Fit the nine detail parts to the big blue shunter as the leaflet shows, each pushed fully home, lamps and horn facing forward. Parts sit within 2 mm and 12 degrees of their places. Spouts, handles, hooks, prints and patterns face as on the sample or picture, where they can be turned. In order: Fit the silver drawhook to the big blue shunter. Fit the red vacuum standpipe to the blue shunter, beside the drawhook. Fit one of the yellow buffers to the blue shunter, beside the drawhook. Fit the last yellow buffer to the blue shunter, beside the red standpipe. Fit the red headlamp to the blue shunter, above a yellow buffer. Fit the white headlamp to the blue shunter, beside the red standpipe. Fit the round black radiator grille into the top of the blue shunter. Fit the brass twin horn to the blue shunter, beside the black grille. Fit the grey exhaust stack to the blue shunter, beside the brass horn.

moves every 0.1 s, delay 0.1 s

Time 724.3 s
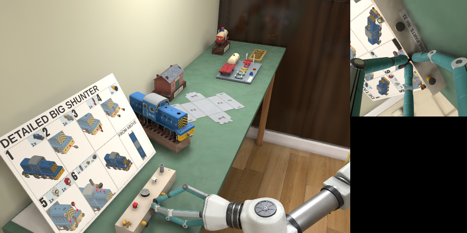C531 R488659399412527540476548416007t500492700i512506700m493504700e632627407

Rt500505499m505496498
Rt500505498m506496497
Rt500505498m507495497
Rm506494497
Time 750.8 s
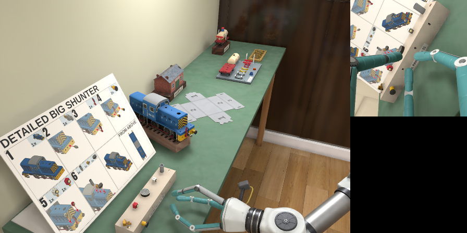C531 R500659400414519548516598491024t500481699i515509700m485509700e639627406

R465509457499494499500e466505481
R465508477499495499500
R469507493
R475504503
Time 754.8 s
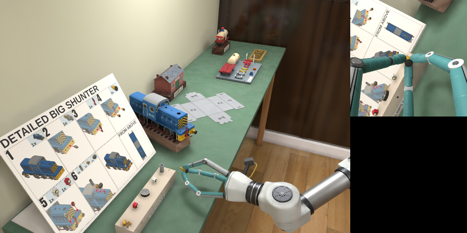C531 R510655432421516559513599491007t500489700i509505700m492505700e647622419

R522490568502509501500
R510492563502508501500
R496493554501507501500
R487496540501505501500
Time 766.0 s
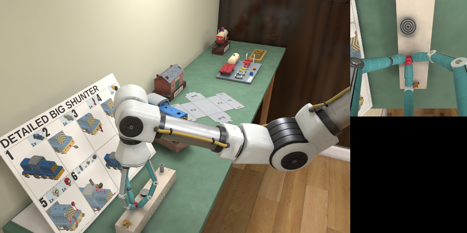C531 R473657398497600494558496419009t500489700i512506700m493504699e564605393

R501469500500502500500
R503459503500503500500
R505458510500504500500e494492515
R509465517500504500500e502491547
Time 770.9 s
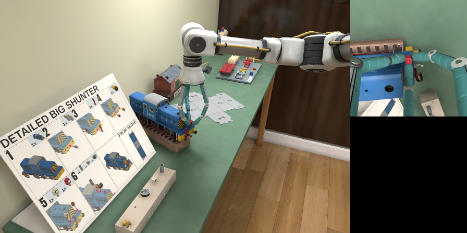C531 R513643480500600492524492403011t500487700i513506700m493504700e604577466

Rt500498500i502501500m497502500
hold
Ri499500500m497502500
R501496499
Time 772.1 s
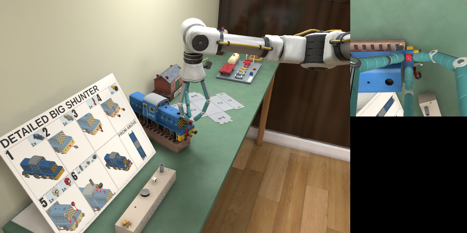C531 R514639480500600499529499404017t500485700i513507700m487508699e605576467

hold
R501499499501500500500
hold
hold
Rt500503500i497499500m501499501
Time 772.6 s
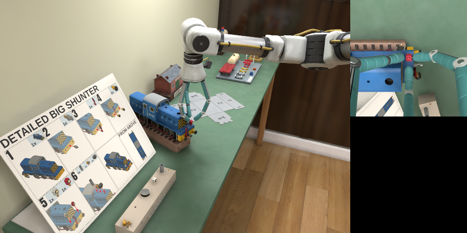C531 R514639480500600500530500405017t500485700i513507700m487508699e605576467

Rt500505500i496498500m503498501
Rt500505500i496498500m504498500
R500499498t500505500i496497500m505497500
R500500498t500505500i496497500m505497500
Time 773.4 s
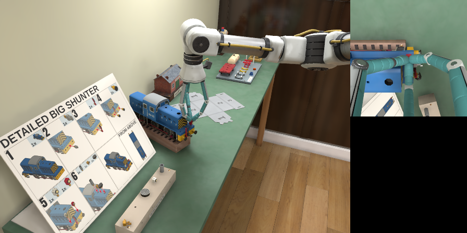C531 R514640480500600500530500405000t500494700i506503700m494504700e605576467

R501504499t500508497i491494496m510494495
R501505498t500509497i490494496m511494495
R501506498
R501506498m510494496
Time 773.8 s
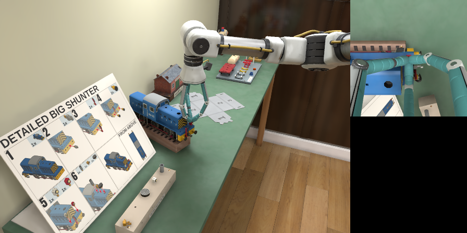C531 R514641480500600500530500405000t500495699i505503699m495503700e605576467

R501507499t500509497i489494496m511493495
Rt500510496i488493495m513492494
Rt500511496i487492495m514491494
Rt500512496i486491494m516490493
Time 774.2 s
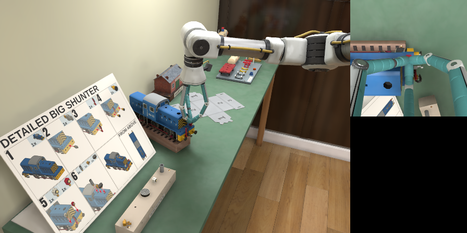C531 R514642480499600501530501405000t500496699i505503699m495504700e605577466

Rt500513495i484490493m517489492
Rt500514495i483489493m518489492
Ri482489492m519488491
R502503499t500512495i485490493m516490492
R502498499t500501498i495496497m506496496
R502490499t500490500i507503500m494503499
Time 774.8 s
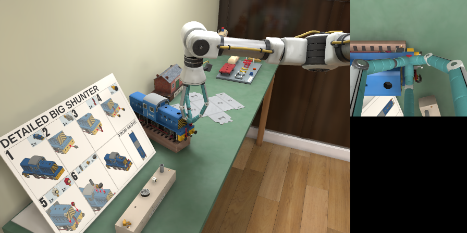C531 R514642480499600500530501405000t500496699i504503699m495504700e605577466

R502479499t500487501i511505501m490505500
R499466495500502500500
R495456487501505500500
R488461474501510500500
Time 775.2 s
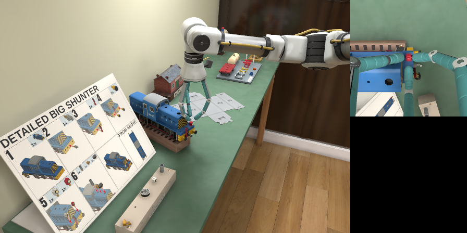C531 R514637480500600500529500404019t500484699i514508699m486508699e605575467

R479477457502515500500e477497494
R472496443502518500500e472500490
R468507435502520499500
R467512433502520500500
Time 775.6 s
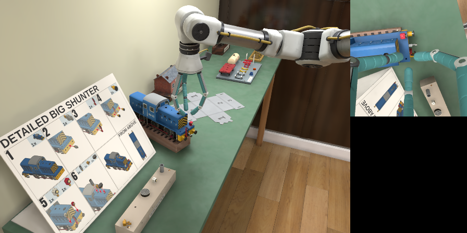C531 R509629470500600502516502401022t500483699i515508699m485508699e599573466

R466513433502520500500e462507479
R467514432502520500500e461506477
R466513433502521500500
R467516434501521500500
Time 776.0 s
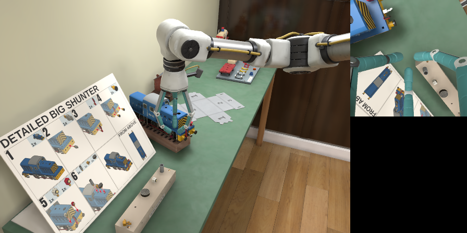C531 R498633449501600504495504400022t500483699i515508699m485508699e587576459

R469521436501521500500
R474530445502519500500
R481540459502518500500
R488543475502515501500
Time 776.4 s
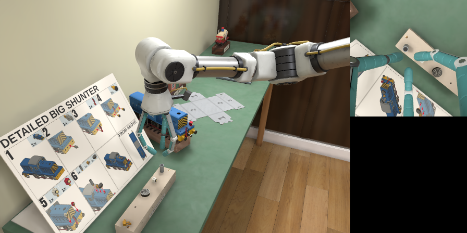C531 R488640430503600505472506404022t500483699i515508699m485509699e575581448

R495540488501510501500
R499532495501506501500
R501525498
R501518498
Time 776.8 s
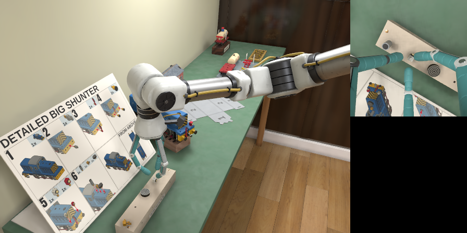C531 R485652424503600506459507409022t500483699i515508699m485509699e572586441

hold
R500504499
hold
hold
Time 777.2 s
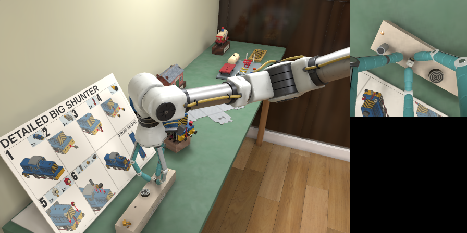C531 R485657424503600507458507409022t500483699i515508699m485509699e572588440

hold
Rt500505501i495497500m505497500
hold
Rt500506500
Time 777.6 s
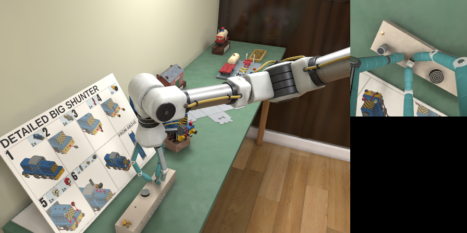C531 R485658424503600507458507409016t500486700i512507700m488507700e573588440

Rt500504499i496499500m503498500
Ri494498499m505498499
Ri493498499m507497499
Rt500501500i491498498m508497498
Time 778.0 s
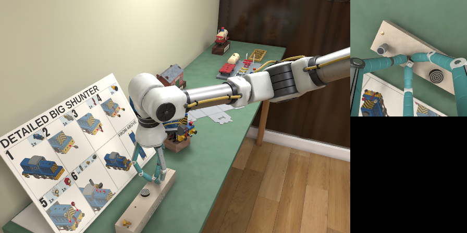C531 R485658424503600507459507409010t500491699i511506700m489506700e573588440

Ri491498497m509498497
Rm510498497
hold
hold
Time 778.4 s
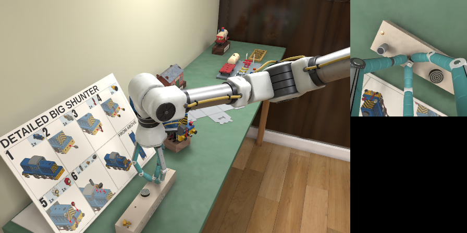C531 R485657424503600507459507409009t500491700i511505700m490505700e573588440

R501495499
R501491499
R500485499500501500500
R500478499500502500500
R501465502500504500500
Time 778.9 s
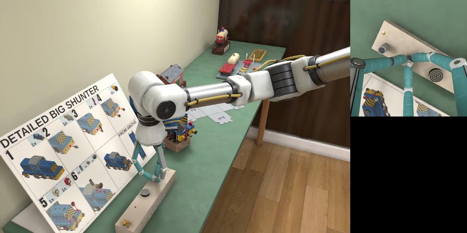C531 R485656424503600507458507409009t500491700i511505700m490505700e573587441

R504453507500506500500e499483514
R510448521500507500500e505472527
R517451537500509500500e514463538
R523460551500509500500e523462543
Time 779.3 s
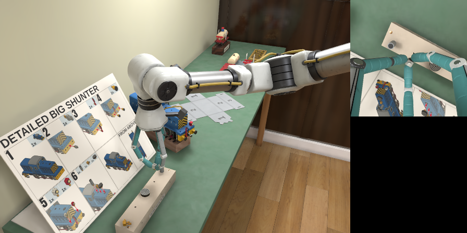C531 R486644426503600507454507412009t500491700i511505700m490505700e572583444

R527468560500510500500e529468540
R529474563499510499500e532475535
R529477565499510499500e532481529
R529477565500510499500
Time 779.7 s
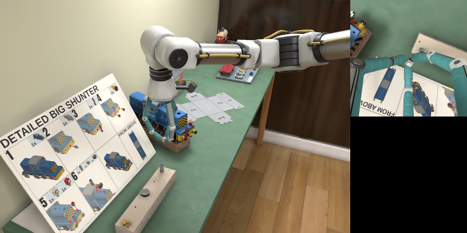C531 R494633444503600506445507417009t500491700i511505700m490505700e581572457

R528480563500510500500
R524495553501509500500
R519512540501508500500
R512528523
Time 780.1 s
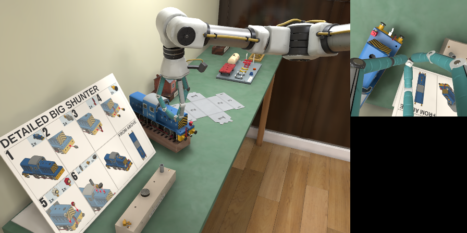C531 R502627464504600505436507423009t500491700i511505700m490505700e590568465

R506534511
R502533503
R501528499
R501519498
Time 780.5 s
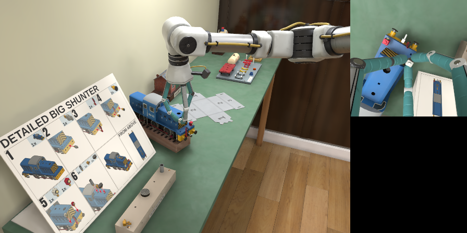C531 R505636470505600505433507426009t500491700i511505700m490505700e593571465

hold
hold
hold
hold
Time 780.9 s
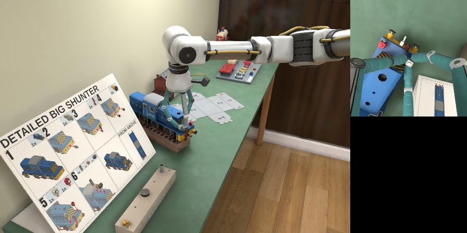C531 R505641470505600506433507426009t500491700i511505700m490505700e594573464

R500499499
R500500499
hold
R500501498
R500501498
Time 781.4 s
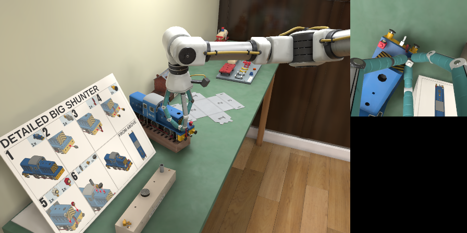C531 R505642470505600506433507426009t500491700i511505700m490505700e594573464

R500502498
R500502499500500499500
R500502498
hold
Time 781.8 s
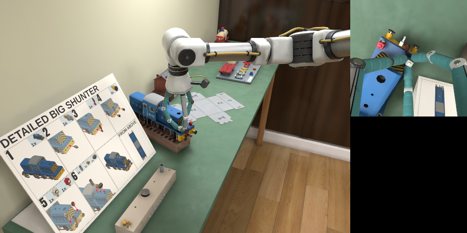C531 R505643470505600506433508426009t500491700i511505700m490505700e593573464

R500500498500499499500
hold
hold
hold
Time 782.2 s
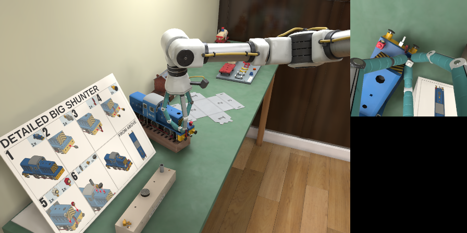C531 R505643470506600505433508426009t500491700i511505700m490505700e593573463

Ri499500500m501500500
hold
Rt500499500i500501500m500501500
Rt500498500i501501500m499501500
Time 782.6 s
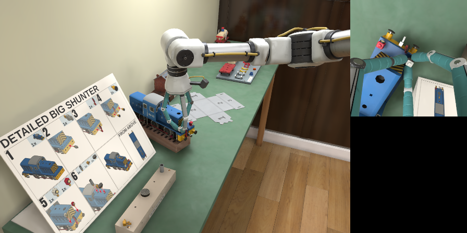C531 R505643470506600505433508426010t500491700i512506701m489506701e592573463

Rt500497500
Rt500497500i502501500m498501500
Rt500496500i503502500m497502500
Ri502501499m498501499
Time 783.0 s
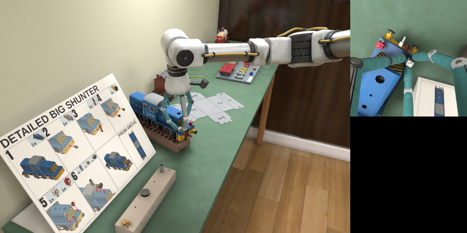C531 R505643470506600505433508426016t500487700i513507701m487507701e592573463

Ri500501499m500501499
Ri499500499
R500497499i499500500m501500500
R500492499
R500487499500501501500
R500486499497501504500
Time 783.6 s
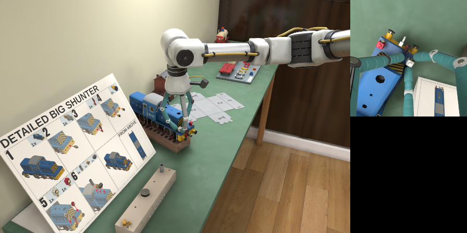C531 R505643470506600505433508426018t500485700i514508700m486508700e592573463

R501489499495501507500
R501493500495501506500
hold
hold
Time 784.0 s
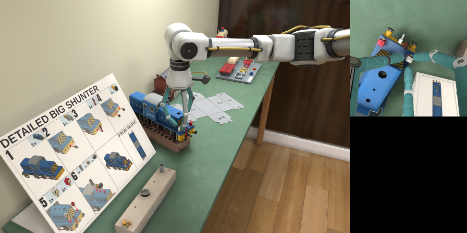C531 R505640470501600502432502426018t500485700i514508700m487508700e596572465

R500498498
hold
hold
hold
Rt500503500i497499500m503498500
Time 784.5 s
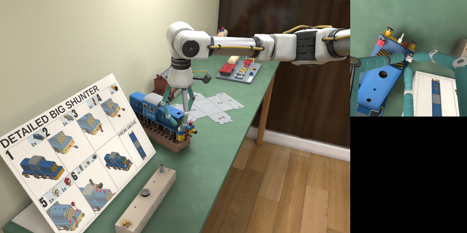C531 R504639470500600500432500427018t500485700i514508700m487508700e596572465

R500499499500499500500t500505500i495497500m505497500
R501500499t500505500i495497500m505497500
Rt500505500i495497500m505497500
Rt500505500i495497500m505497500
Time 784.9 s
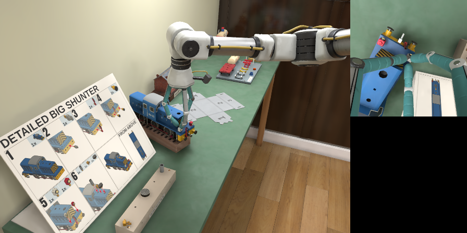C531 R504639470500600500433500426007t500490700i509505700m492505700e596572465

Rt500505500i495497500m505497500
R500501498t500502499i497499499m503498499
R501502498t500506498i493496497m507496497
R501504498i493496497m508496497
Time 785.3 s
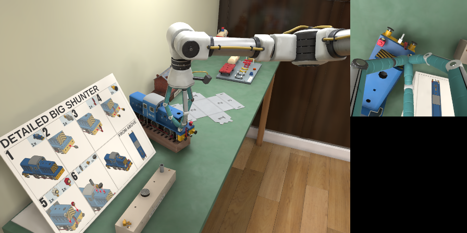C531 R504640470500600500433500426000t500494700i505503700m495503700e596572465

R501504499
R501505499m507496497
R501505499
R501506498
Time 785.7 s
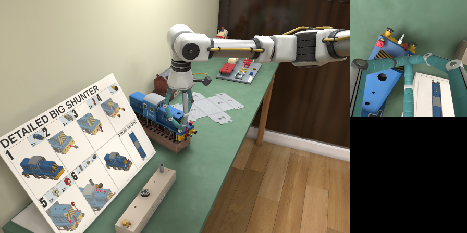C531 R505641470500600500433500426000t500495700i505503700m495503700e596573465

R501506498
R501507498t500508497i491495496m509495496
Rt500513495i484492493m516491493
Rt500508497i490495496m510495496
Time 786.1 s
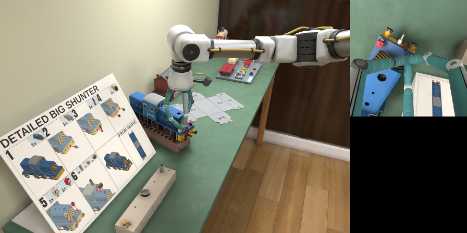C531 R504642470500600500433500426000t500495700i505502699m495502699e596573465

Ri490495497
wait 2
R501501499t500506497i492497497m508496497
R502495499t500496499i502502499m498502499
R501485499t500484500i513508500m486508500
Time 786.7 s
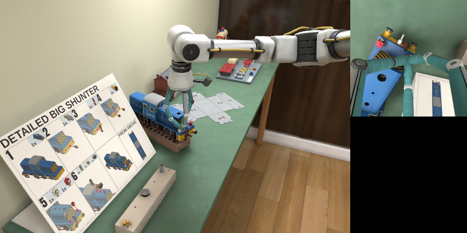C531 R505642470500600500433500426000t500494699i505502699m495502699e596573465

R501472497t500481501i517510501m483510501
R497459490
R493456480500499500500
R485470463500498500500e484491497
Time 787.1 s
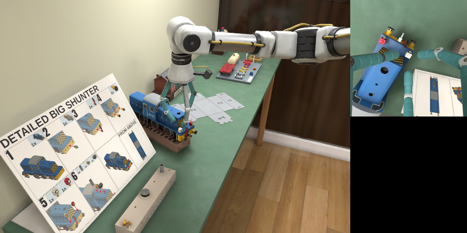C531 R504634469500600500433500426037t500475700i521512699m479512699e596571466

R478488448500497500500e476501489
R474504437500496500500e470508483
R471511432500496500500
R471513430500496500500
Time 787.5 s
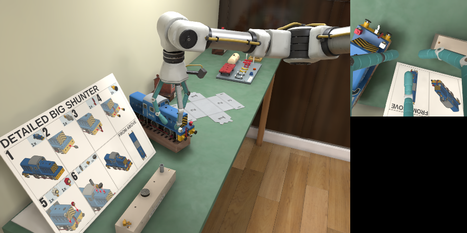C531 R498630454500600500435500424038t500474700i522512699m478512700e589570464

R471513430500496500500
R471514430500496500500
R471514431500496500500
R472519433500496501500
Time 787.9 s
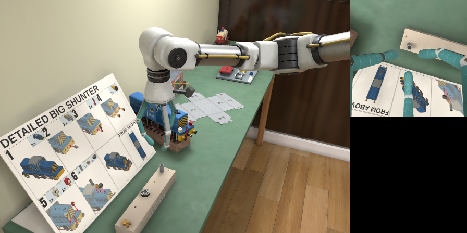C531 R488634432500600500439500421038t500474700i522512699m478512700e578575455

R474524438500496501500
R480535450499496501500
R486543465
R494543481500498500500
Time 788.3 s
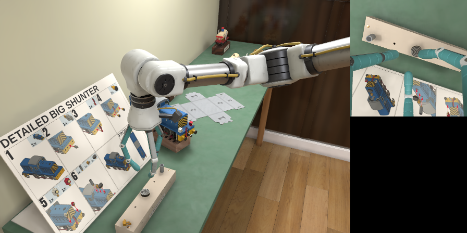C531 R480643414500600500442500418038t500474700i522512699m478512700e568579443

R498537491
R500528497
R500522498
R500514499
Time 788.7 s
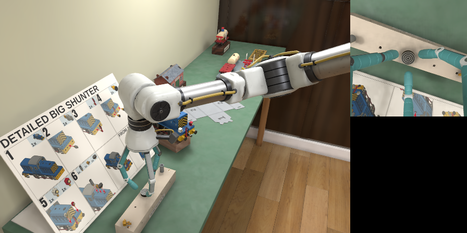C531 R479655410500600500443500418038t500474700i522512699m478512700e567584438

hold
R501502499
hold
hold
